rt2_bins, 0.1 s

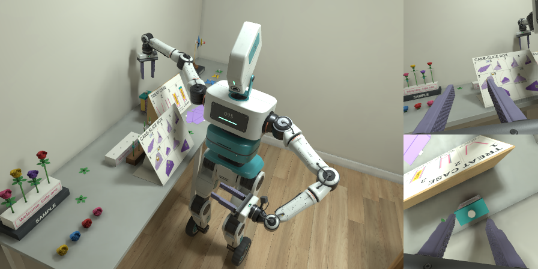R -134 -771 278, -1 0 -100, 91 -42 0, 60. L 422 137 223, 0 -100 7, -100 0 0, 64. Base. Camera 1301 531 1175, -71 -41 -57, -56 83 10

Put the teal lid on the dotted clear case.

1 128 128 128 128 128 128 136 128 128 128 128 128 128 128 128 128 128
